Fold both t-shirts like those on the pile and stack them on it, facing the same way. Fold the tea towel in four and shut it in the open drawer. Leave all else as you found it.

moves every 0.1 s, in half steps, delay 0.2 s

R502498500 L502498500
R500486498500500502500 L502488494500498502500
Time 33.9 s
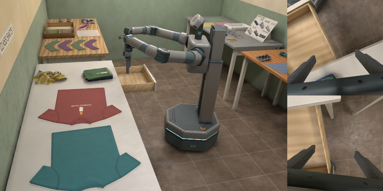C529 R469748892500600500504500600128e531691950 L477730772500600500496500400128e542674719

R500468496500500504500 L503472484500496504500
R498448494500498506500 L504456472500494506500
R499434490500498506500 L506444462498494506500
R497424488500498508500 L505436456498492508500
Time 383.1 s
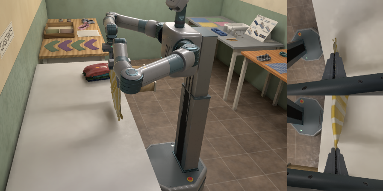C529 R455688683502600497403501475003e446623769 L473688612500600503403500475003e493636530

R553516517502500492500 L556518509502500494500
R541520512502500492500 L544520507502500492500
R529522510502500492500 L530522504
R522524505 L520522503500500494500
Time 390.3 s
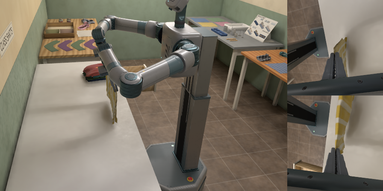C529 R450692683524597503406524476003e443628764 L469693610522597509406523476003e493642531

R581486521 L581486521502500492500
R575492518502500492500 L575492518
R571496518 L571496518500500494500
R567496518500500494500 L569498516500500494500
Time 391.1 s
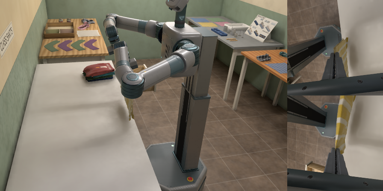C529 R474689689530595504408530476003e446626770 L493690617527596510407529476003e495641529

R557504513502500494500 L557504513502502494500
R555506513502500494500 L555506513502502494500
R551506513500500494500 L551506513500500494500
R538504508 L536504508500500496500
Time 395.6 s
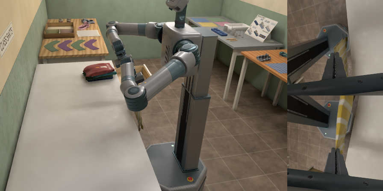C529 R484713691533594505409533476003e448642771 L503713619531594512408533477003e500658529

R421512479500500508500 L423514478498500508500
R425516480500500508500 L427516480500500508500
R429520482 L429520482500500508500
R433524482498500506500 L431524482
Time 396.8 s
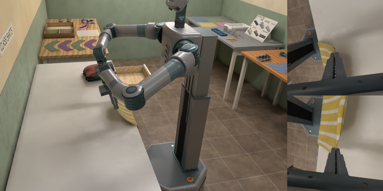C529 R447725682525597503406525475003e444645763 L466725609523597509406525477003e497659532

R433538482 L433538482
R433538482 L433538482498500504500
R431538482500500504500 L433538482
R431540482 L433540482
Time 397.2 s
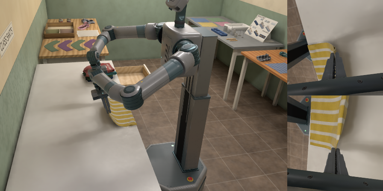C529 R437730680524597503406524475003e442648758 L456730607522597510406523477003e495660535

R433540482 L433540482500498504500
R435540482e491520451 L435540482
R435536484e491516449 L435538482
R439534484500500504500e491516449 L439534482
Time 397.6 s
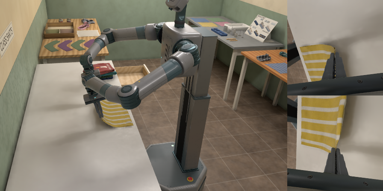C529 R424738676523597503406523475003e441652751 L443738604521597509405522476003e491663540

R441532487e493518450 L441532485
R445530485e493516448 L445530485
R447528485 L447526487
R449524487 L451524487
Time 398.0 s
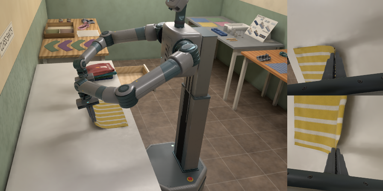C529 R413744673522598503406522475003e439654743 L432745601520597509405522476003e488665546

R453522487 L451522487
R455520487 L453522487
R457520487 L455520487
R459518490 L459518488
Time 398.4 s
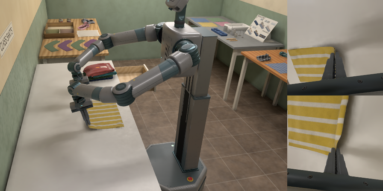C529 R404749671522598503406522475003e439657735 L423749598520598509405522476003e484666553

R463516490 L463516490
R474510493 L476510495
L488504497
hold
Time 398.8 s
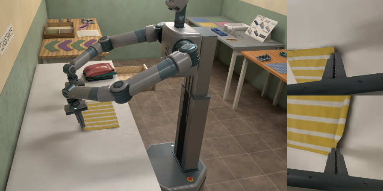C529 R397753669522598503406522475003e438659727 L415753596520598509405522476003e480667561

hold
hold
hold
R500498500498500500510 L502498498498502500509
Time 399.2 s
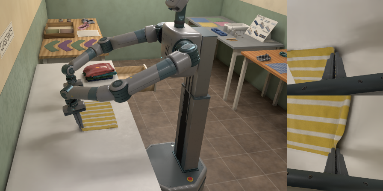C529 R395753669521598503405521475003e438660724 L414753596520598509405521476003e479667563

R500498500498502500517 L502498498498502502517
R500498500
R498498500 L500498498
L498498498
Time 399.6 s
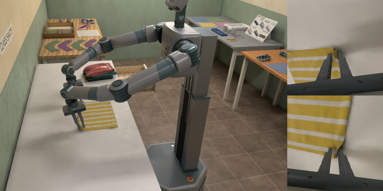C529 R395754669521598502405521475020e438660724 L413754596519598508405521476020e479667563

R496498498 L494498498
R486498495 L486496497
R476496493 L476496495
R468496492 L468496492
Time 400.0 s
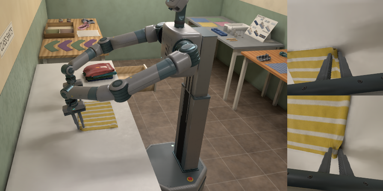C529 R394754668521598502405521476020e438660724 L413754596519598508405520477020e479666563

R466496492 L466498492
R466496492 L465496490
R466490492500500502505 L466490492500500502504
R476470495500500506500 L476470495498500506500
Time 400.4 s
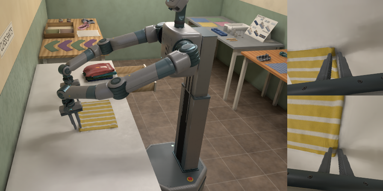C529 R389753667522598501405521476020e439661717 L408754594519598508405521477020e476665570

R486452495497500512500 L488452497497500510500
R496456500 L498456496497500510500e506476458
Le503482476
L504488500
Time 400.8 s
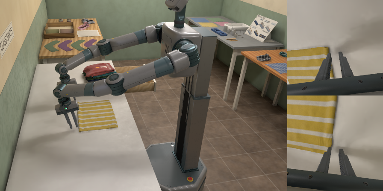C529 R384750666519598501405519476025e438659713 L403750593517598508405518476024e473663574

R502496500
hold
hold
hold
